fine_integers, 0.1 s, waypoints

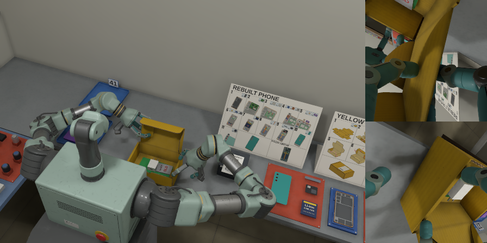R 426 -157 873, -2 49 -87, -3 87 49, 91, tips 0 -53 147, 46 27 147, -47 27 147. L 522 36 933, 2 -86 -50, 48 45 -75, 8, tips 0 13 140, 14 -9 142, -6 -1 138. Base. Camera -528 -425 2151, 68 20 -71, 34 -94 6
42647,-15715,87275,588,-30270,-8001,9111,0,-5333,14678,4602,2690,14666,-4682,2697,14676,52175,3626,93285,6076,24392,-13943,809,0,1300,13964,1444,-902,14190,-607,-65,13772,0,0,0

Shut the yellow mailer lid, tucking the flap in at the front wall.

42557,-15772,86256,717,-30364,-7571,8996,0,-5376,14674,4493,1672,14744,-5052,2210,14750,51887,3673,93252,6083,24213,-13905,0,0,1196,13915,454,-234,13617,-237,-145,13660,-23,0,1
